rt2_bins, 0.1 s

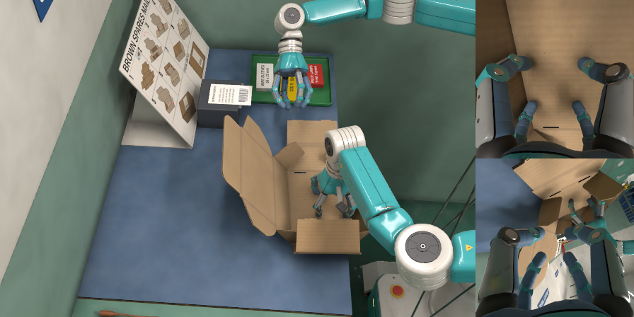R 573 -206 911, -9 80 -60, -38 53 76, 37, tips 0 -25 123, 25 0 123, 0 25 123, -25 0 123. L 469 5 795, -1 0 -100, 67 74 -1, 75, tips 0 44 123, 45 0 123, 0 -44 123, -45 0 123. Base. Camera 641 736 1821, 5 -64 -77, -100 -7 0

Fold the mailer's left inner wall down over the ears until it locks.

0 133 132 123 130 131 126 179 128 128 128 128 128 128 128 128 128 128 128 128 126 128 127 128 128 127 101 128 128 128 128 128 128 128 128 128 128 128 128 128 128 128
